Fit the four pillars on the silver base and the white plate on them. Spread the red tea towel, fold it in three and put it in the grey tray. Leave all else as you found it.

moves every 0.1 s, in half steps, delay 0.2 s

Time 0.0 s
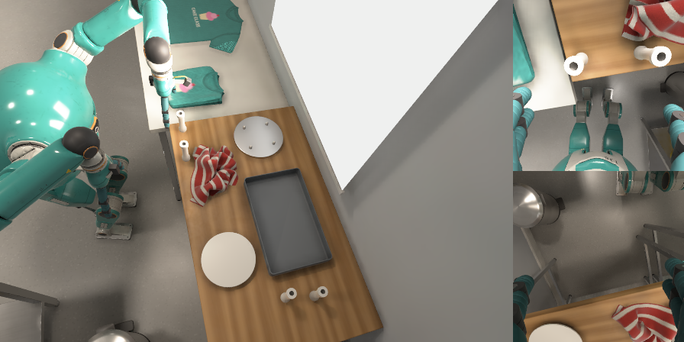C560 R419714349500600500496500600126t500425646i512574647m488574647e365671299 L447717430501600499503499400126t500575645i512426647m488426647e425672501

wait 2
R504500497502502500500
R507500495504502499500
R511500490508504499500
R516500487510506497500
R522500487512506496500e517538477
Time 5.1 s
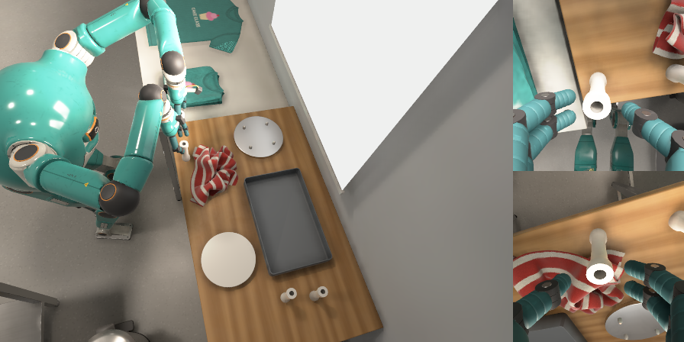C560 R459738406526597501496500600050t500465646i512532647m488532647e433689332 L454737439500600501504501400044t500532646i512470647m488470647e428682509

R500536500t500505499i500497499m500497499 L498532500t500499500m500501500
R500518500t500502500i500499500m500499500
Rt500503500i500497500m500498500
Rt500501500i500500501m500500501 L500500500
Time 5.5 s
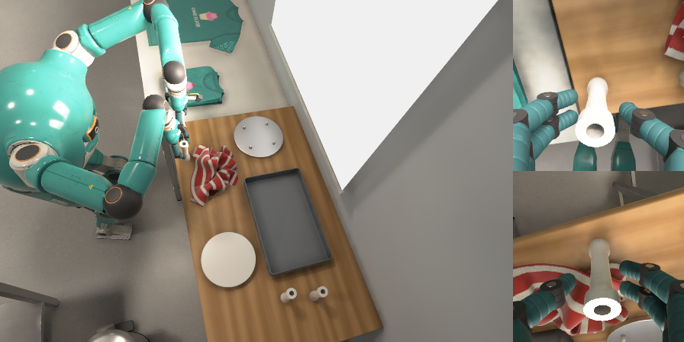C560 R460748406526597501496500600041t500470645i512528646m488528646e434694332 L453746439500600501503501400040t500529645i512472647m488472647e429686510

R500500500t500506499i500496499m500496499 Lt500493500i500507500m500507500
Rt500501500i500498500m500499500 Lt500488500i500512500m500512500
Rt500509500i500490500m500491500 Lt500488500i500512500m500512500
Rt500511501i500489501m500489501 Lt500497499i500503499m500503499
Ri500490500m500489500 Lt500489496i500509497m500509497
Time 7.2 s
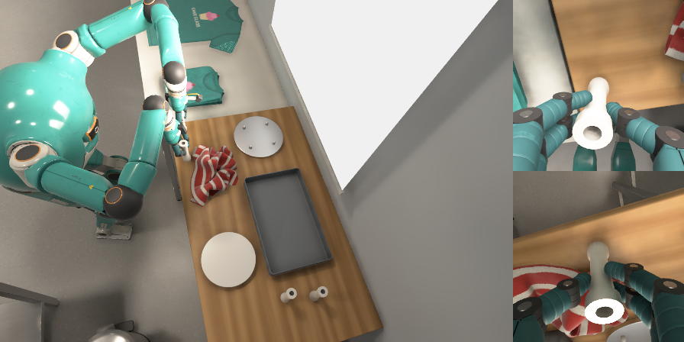C560 R460748406526597501496500600012t500485645i512514646m488515646e434694332 L454746439500600500504500400011t500514644i512486646m488486646e429686510

R498442500i500495498 L502450500t500489496i500508497
R498418500m500494498 L502426500t500490496m500509496
R500402498t500507498 L500412500i500507498m500508497e483458492
R497396496 L500406502t500491497e482458490
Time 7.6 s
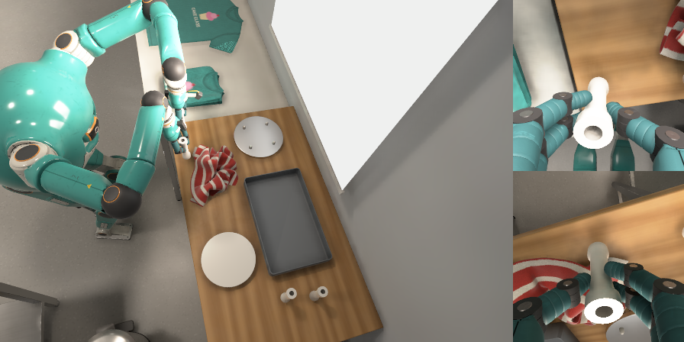C560 R460741406526597501496500600013t500485645i512514646m488515646e433691332 L454740439500600500504500400011t500515645i512486646m488486646e429684510

R489406483500498498500 L508412511t500492497i500506498m500507497e483464494
R475434453500492498500 L525430533
R463462425498488500500t500506498i500496499 L542456554500500500500t500492497m500506498
R456486409498486500500m500495498e442502411 L553482569i500505498
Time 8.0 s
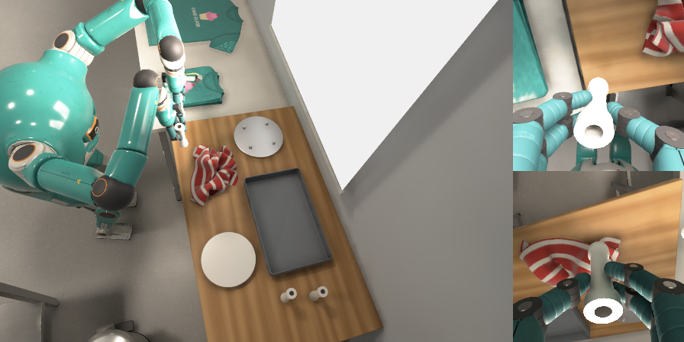C560 R459720405526597502496499600013t500485645i512514646m488515646e430682333 L454721440500600500504500400012t500515645i512486646m488486646e425675508

R456498405500486500500t500505498i500497499 L558496576t500493497
R454502408500488500500 L558500578
R460502419498488502500m500496499 L556500577
R469500440498490502500 L553502573
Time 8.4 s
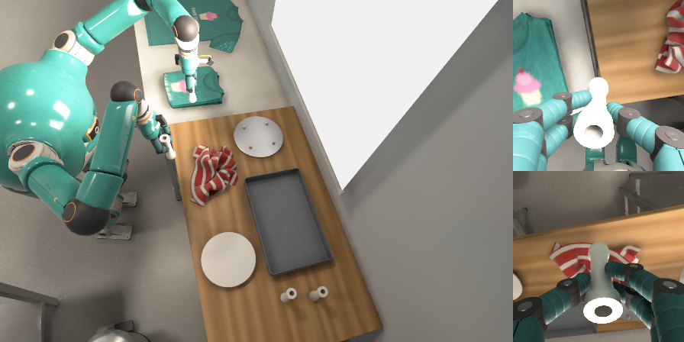C560 R449715386526596504486500599013t500485645i512514646m488516646e418682315 L465715454500600500504500400012t500515645i512485646m488486646e423676513

R480500460 L548502566
R491500481 L538500549
L523500531
L510500513
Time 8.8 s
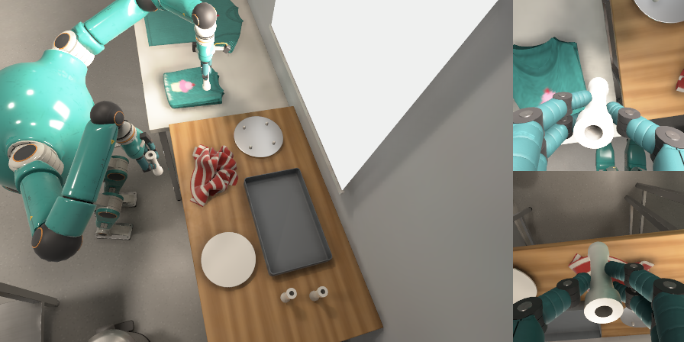C560 R442715373526596506479500598013t500485645i512514647m488516647e406685303 L476715470500600500504500400012t500515645i512485646m488486646e423679517

hold
hold
hold
L500500500
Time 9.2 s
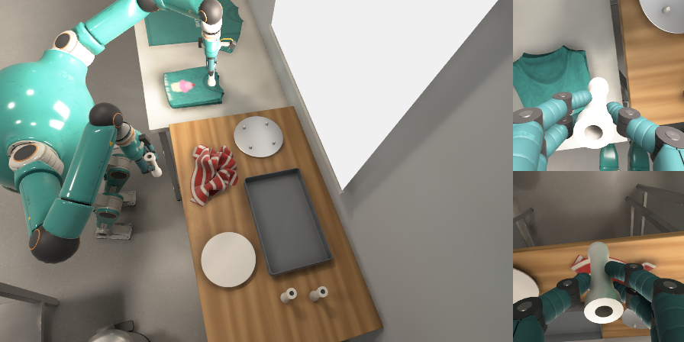C560 R442715372525597506479500598013t500485645i512514647m488516647e406685303 L480715474500600500504500400012t500515645i512485646m488486646e423680517

B501499500
B503495502
R500500500500498500500 B507488505
R502502498 B511480508
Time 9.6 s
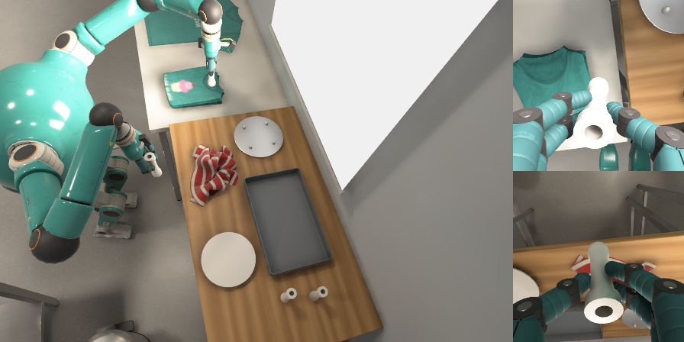C560 R442715372525597505479500598013t500485645i512514647m488516647e406685303 L480715474500600500504500400012t500515645i512485646m488486646e423680517

B515474510
B517470511
B519468512
B519468513
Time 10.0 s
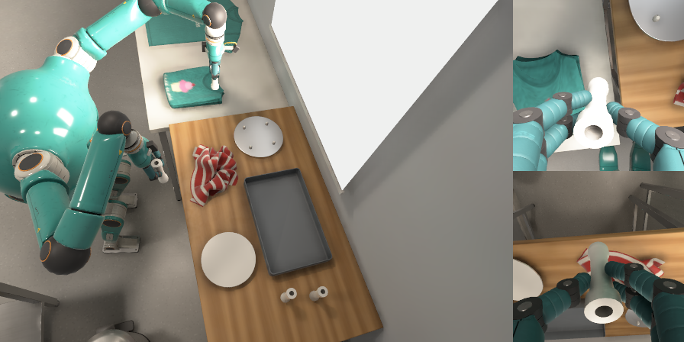C560 R449715366525597506476500597013t500485645i512514647m488516647e413685297 L484715469500600500506500400012t500515645i512485646m488486646e426680512

B519469512
B517471511
B515475510
B512480508
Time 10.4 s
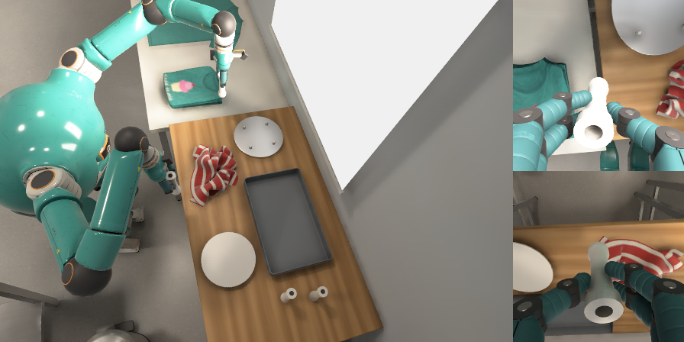C560 R460715356525597507472500596013t500485645i512514647m488516647e427685286 L491715460500600500510500400012t500515645i512485646m488486646e431680501

B508487505
B503494502
B503496502
B510492504
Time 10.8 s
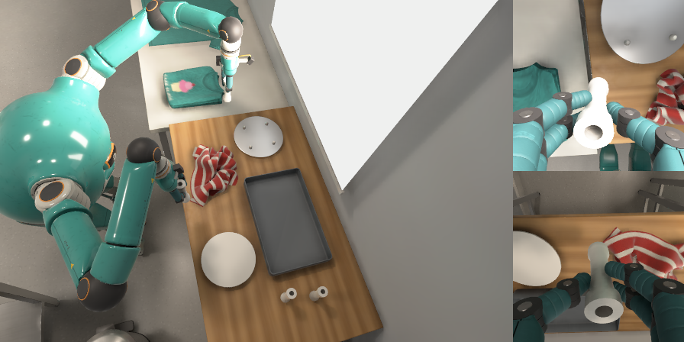C560 R467715351524597508470500595013t500485645i512514647m488516647e436685279 L496715456500600500512500401012t500515645i512485646m488486646e435680495

B519486508
B527479511
B534473513
B539469515
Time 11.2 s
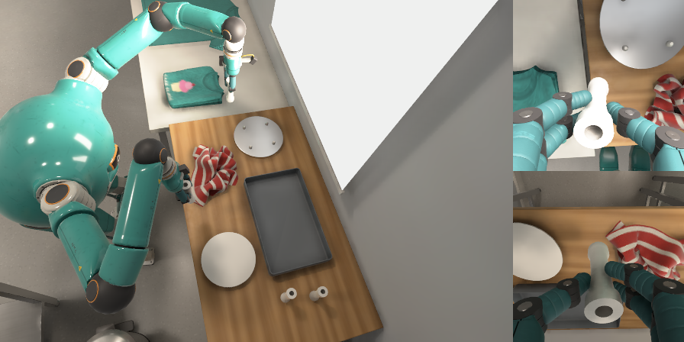C560 R475715349525597508468500595013t500485645i512514647m488516647e446685276 L502715455500600500514500401012t500515645i512485646m488486646e441680492

Lt500492497m500507497 B541467517
B542467517
B541468517
B539470515
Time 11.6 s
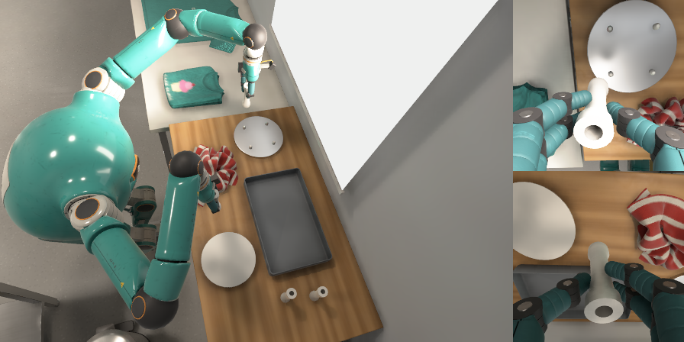C560 R494715344524597509464500593013t500485645i512514647m488516647e464685271 L516715450500600500518500402012t500515645i512485646m488486646e452680486

Li500506498 B534473514
Lm500508497 B528478511
B520484508
B512490505
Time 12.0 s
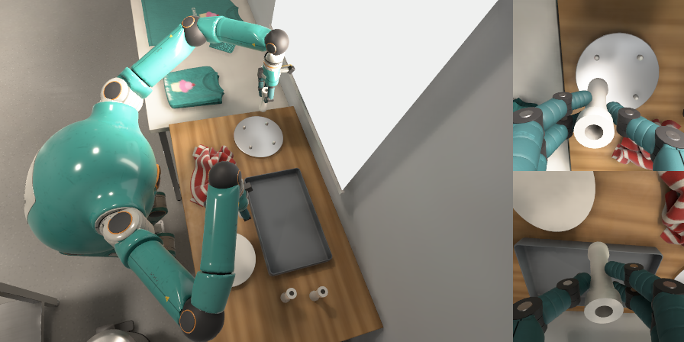C560 R514715340523597510460500592013t500485645i512514647m488516647e489685265 L531715447500600500523500403012t500515645i512485646m488486646e466680479

hold
hold
hold
hold
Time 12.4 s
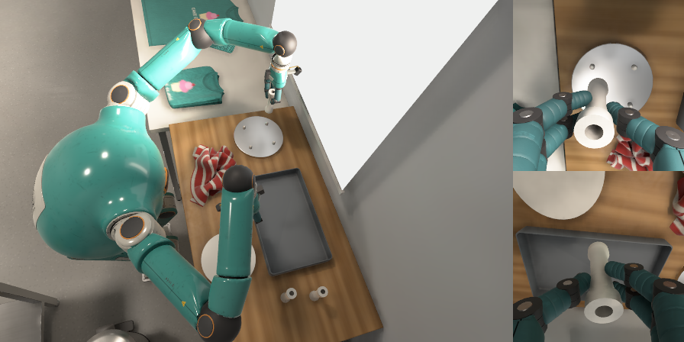C560 R519715339523597511459500591013t500485645i512514647m488516647e498685263 L535715446500600500524500403012t500515645i512485646m488486646e471680477

hold
hold
hold
L500478500
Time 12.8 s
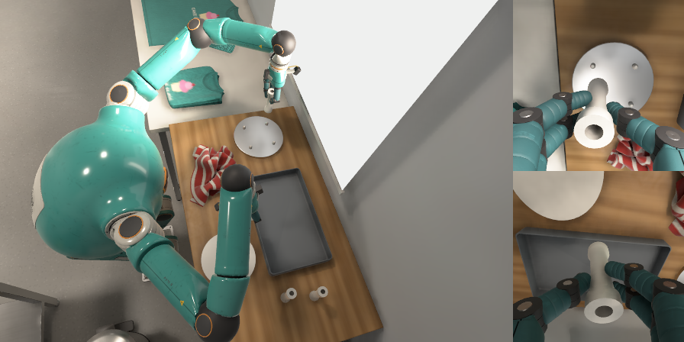C560 R519715339524597511459500591013t500485645i512514647m488516647e497685263 L535715446500600500524500403012t500515645i512485646m488486646e471680477

L502456498e501474480
L517446487e508462458
L529452476
L529496476
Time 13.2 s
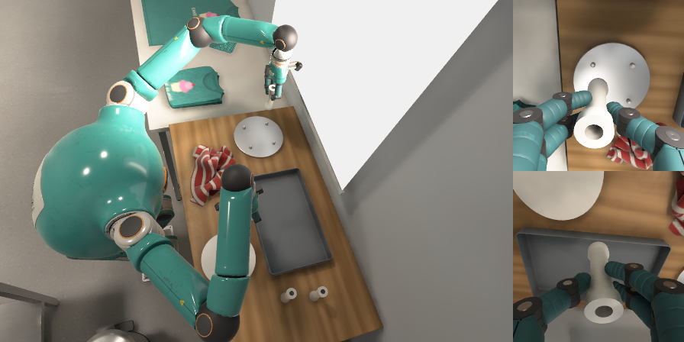C560 R519715339524597511459500591013t500485645i512514647m488516647e497685263 L535709446500600500524500403012t500515645i512485646m488486646e471678475

L523548483
Rm500495498 L512578495
L502580500
L498580500
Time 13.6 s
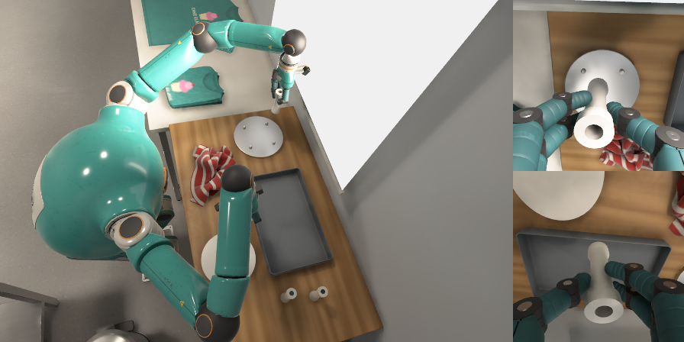C560 R519715339524597511459500591013t500485645i512514647m488516647e497685263 L541714441500600500524500403012t500515645i512485646m488486646e475678469

L498578498
L500562500
Rm500495498 L500544500
L500524500
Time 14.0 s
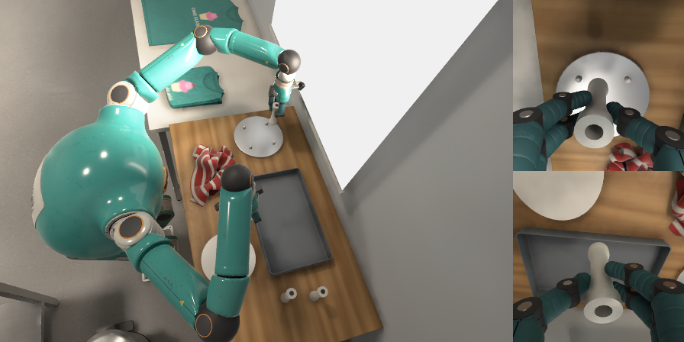C560 R519715339524597511459500591013t500485645i512514647m488516646e497685263 L541729441500600500524500403012t500515645i512485646m488486646e475683474

hold
hold
hold
Rt500506498i500496499 L493504516
L486510529502500500500
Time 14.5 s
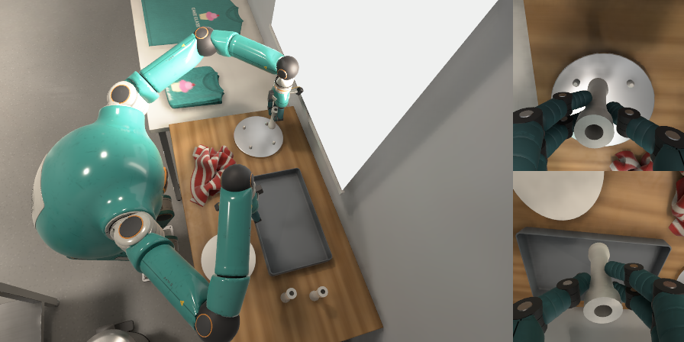C560 R519715339524597511459500591013t500485645i512514646m488516646e497685263 L541733441500600500524500403012t500515645i512485646m488486646e475686475

L484512537e481498523
Rm500494498 L484514535502500500500
L491516523
L495520512502500500500
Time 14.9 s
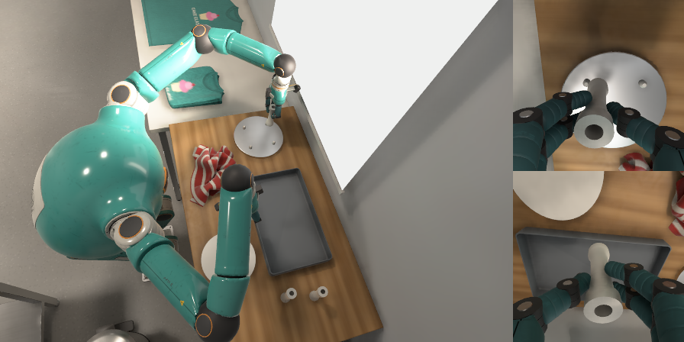C560 R519715339524597511459500591013t500485645i512514647m488516646e497685263 L539735447500600501524501403012t500515645i512485646m488486646e472686479

L498522504
L500522500
Rt500505498m500495498 L500522500
L500520500
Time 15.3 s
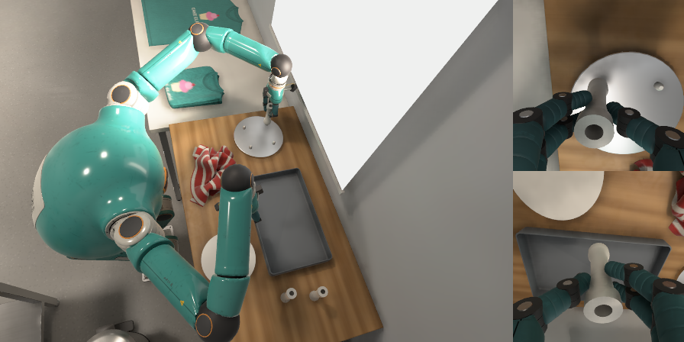C560 R519715339524597511459500591013t500485645i512514647m488516646e497685263 L537739450500600502524502403012t500515645i512485646m488486646e470688482

L500512500
Rm500495499 L500504500
hold
Rt500506498
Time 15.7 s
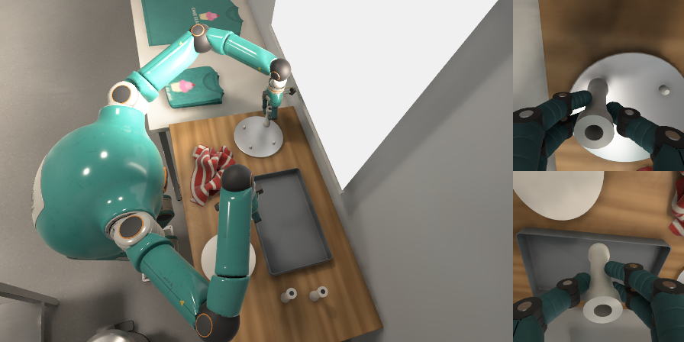C560 R519715339524597511459500591013t500485645i512514647m488515646e497685263 L537743450500600502524502403012t500515645i512485646m488486646e471689482

Ri500496498 Lt500493497i500505498m500505498
Lt500498499i500502499m500502499
Rt500505498 Lt500501500i500499500m500499500
Ri500497499 Lt500502500i500498500m500498500
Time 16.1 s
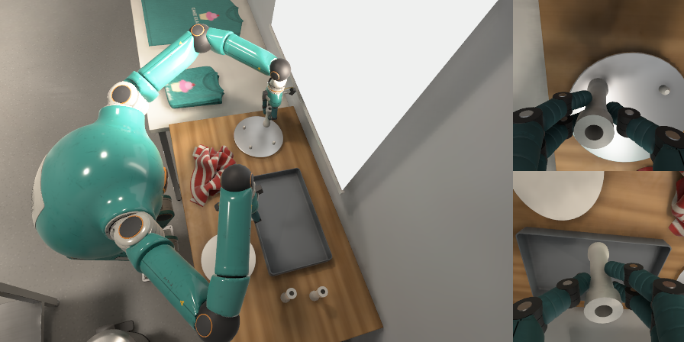C560 R519715339524597511459500591013t500485645i512514646m488516647e497685263 L537743450500600502524502403012t500515645i512485646m488486646e471689483

Lt500503500i500497500m500497500
Rt500506498i500496499 Lt500504500i500495500m500496500
Lt500512500i500486500m500487500
Li500489501
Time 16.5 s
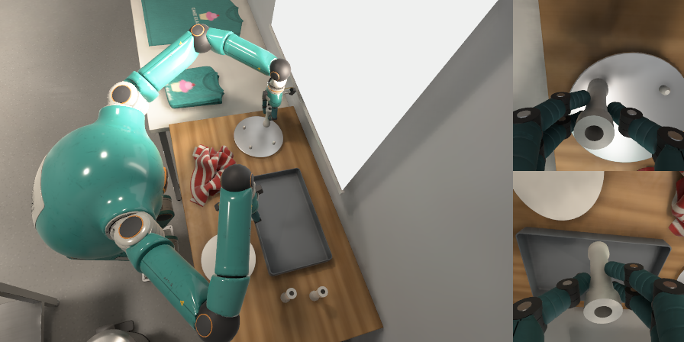C560 R519715339524597511459500591013t500485645i512514646m488516647e497685263 L537743450500600502524502403016t500517645i512484646m488484646e471689483

Lt500509501m500491501
Li500497500
R500496500 L500496500t500505501i500496500m500496501
R500476500 L500474500t500512500i500488500m500488500
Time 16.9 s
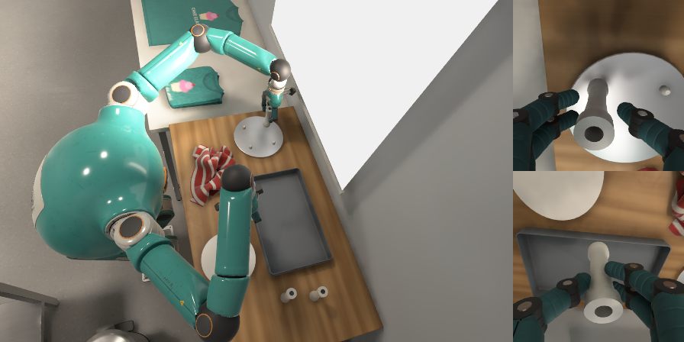C560 R519715339524597511459500591013t500485645i512514646m488516647e497685263 L537743450500600502524502403040t500529645i512472647m488472646e471689483

R502454506t500505498 L500448500t500520500i500480500m500481500
R508446531 L500420500t500518500i500482500m500482500
R519450559i500497499 L498408500500498500500
R527468584e543470585 L482418501500490500500
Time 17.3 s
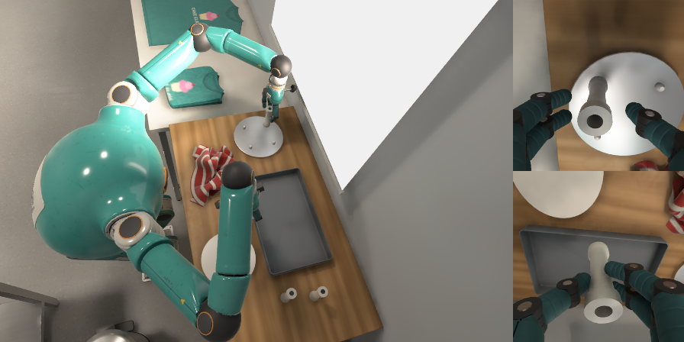C560 R519710339524597511459500591013t500485645i512514646m488516647e498684265 L537737450500600502524502403060t500540646i512462647m488462647e470687482

R532490598e535466586 L460440502500482500500
R532500602e529470588 L436468502500472500500
R532500602e529480592 L422490501500466500500e444484541
R534500602e526490596 L416504501500462500500e437490544
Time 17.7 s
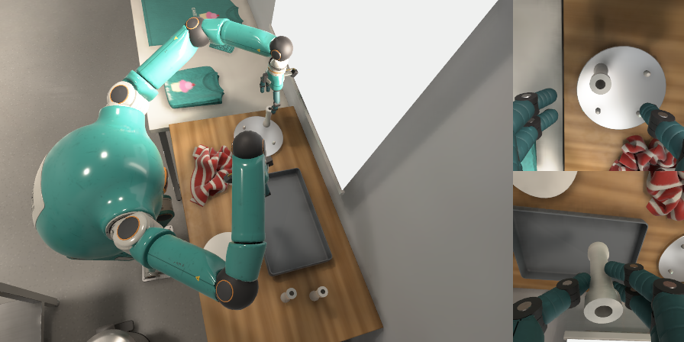C560 R525703356523597510459500591013t500485645i512514646m488516647e507677282 L533720450500600502531502405083t500551646i512451647m488451647e467681481

R534498602e520494595 L416504501498462500500
R532500600e512492597 L416504501498462502500
R532500602 L416502501498462502500
R534500602 L416502501500462502500
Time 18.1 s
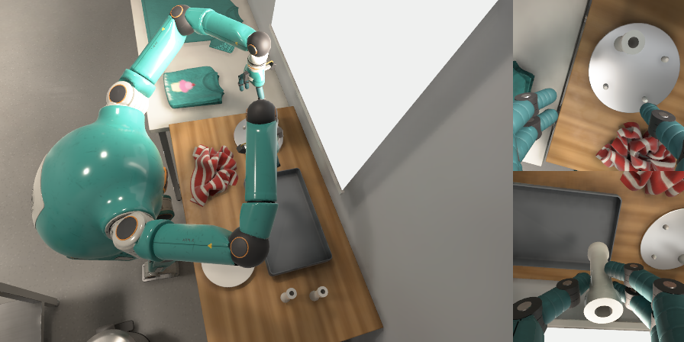C560 R532703378523597510459500591013t500485645i512514646m488516647e513674303 L515720450501600502555501417083t500551646i512451647m488450647e454678490

R534500602 L416502501500462500500
R532498602 L418504501498462500500
R532502600 L416504501498462502500
R529520590502500500500 L416502501500462502500
